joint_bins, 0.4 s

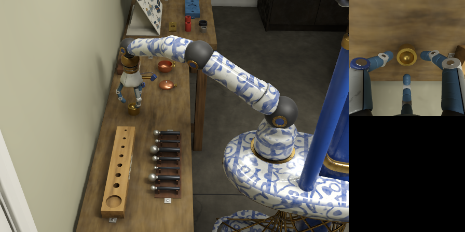R joints 1 56 -26 59 22 70 -98, 648 -138 67, 0 0 -100, 28 96 0, 62, tips 0 -39 147, 34 19 147, -34 19 147. Torso joints 535. Base. Camera 149 1090 1060, 19 -75 -63, -97 -26 1

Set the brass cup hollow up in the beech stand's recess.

129 136 132 133 129 115 127 111 128 128 128 128 128 128 128 128 128 128 128 128 128
